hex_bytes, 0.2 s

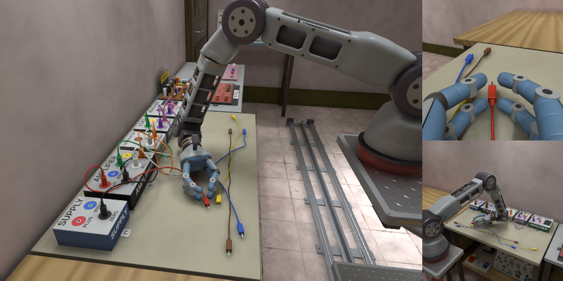R -11 487 580, 26 30 -92, -96 0 -27, 12, tips 18 -14 147, 18 14 147, -18 14 146, -18 -14 147. Base. Camera 514, 1 49 87, 100 -2 0

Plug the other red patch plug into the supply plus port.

7F57FF7FD800800800E968008008008007F0807800800800800800800800800800
